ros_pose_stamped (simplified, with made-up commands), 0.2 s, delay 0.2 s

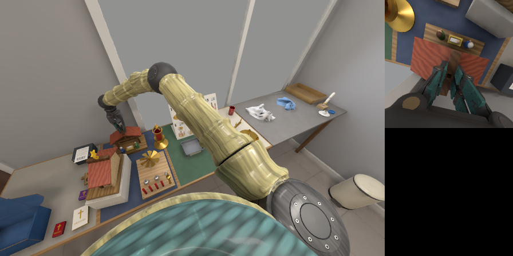R 927 75 161, 0 0 -100, 9 100 0, 18. Base. Camera 120 -41 826, 60 -35 -72, -50 -86 0
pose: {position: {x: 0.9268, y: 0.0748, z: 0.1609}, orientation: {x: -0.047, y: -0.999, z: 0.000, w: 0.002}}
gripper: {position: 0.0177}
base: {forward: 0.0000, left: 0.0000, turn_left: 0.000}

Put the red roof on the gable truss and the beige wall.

pose: {position: {x: 0.9264, y: 0.0747, z: 0.1601}, orientation: {x: -0.047, y: -0.999, z: 0.000, w: 0.002}}
gripper: {position: 0.0338}
